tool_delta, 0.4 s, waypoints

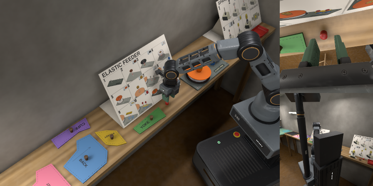R 148 1052 895, 1 100 0, 73 -1 69, 34. Base. Camera 1906, 0 75 66, 100 0 0

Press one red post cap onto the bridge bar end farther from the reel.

R501494514501500500500 B500500500
